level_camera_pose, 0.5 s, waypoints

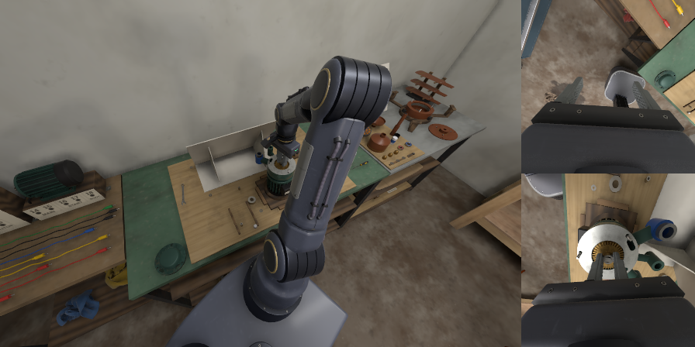R 86 576 517, 0 100 0, -66 0 75, 18. L -611 468 -45, 1 100 0, 48 -1 88, 92. Base. Head -46 52. Camera 793, 0 78 62, 100 0 0
R522644379500600500434500575018 L347617239501600500548499588092 B500500500 E500500

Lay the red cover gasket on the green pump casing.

R522641379500600500434500575029
